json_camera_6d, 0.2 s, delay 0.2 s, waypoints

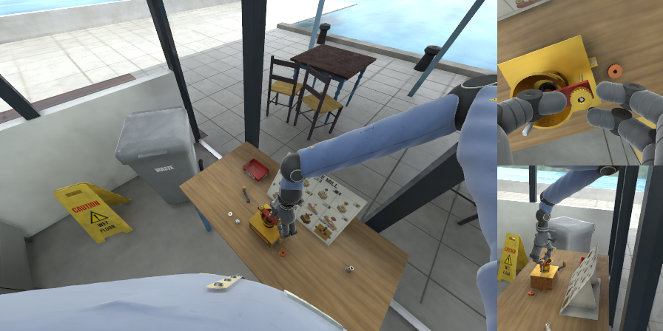R 139 257 797, 0 64 77, 38 71 -59, 26, tips 0 -26 159, 15 26 161, -15 18 157. Camera 954, 0 -64 -77
{"arm": {"position": [0.139, 0.257, 0.797], "rotation": [0.926, -0.289, 0.244, 0.378, 0.712, -0.591], "gripper": 0.026, "thumb": [0.000, -0.026, 0.159], "index": [0.015, 0.026, 0.161], "middle": [-0.015, 0.018, 0.157]}}

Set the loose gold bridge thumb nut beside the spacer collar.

{"arm": {"position": [0.141, 0.258, 0.799], "rotation": [0.973, 0.184, -0.140, -0.231, 0.749, -0.621], "gripper": 0.027, "thumb": [0.000, -0.026, 0.159], "index": [0.015, 0.024, 0.161], "middle": [-0.015, 0.024, 0.160]}}
